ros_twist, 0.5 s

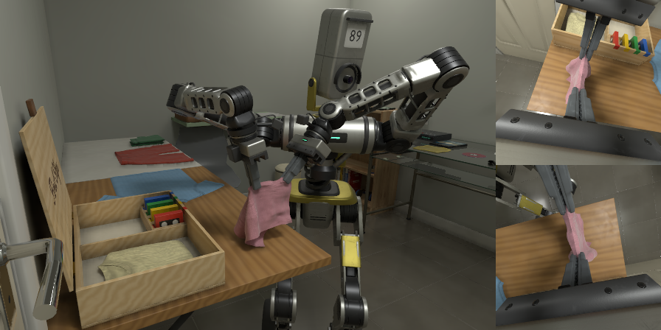R 403 -199 163, -14 20 -97, 81 58 0, 2. L 350 -123 165, 39 -54 -74, -81 -58 -1, 2. Base. Camera 1157 -111 423, -95 -13 -27, -14 99 1

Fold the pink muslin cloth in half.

right_twist: {linear: {x: 0.011, y: 0.005, z: 0.015}, angular: {x: 0.00, y: 0.00, z: 0.00}}
right_gripper: {position: 0.004}
left_twist: {linear: {x: 0.010, y: 0.004, z: 0.016}, angular: {x: 0.00, y: 0.00, z: 0.00}}
left_gripper: {position: 0.000}
cmd_vel: {linear: {x: 0.000, y: 0.000}, angular: {z: 0.000}}
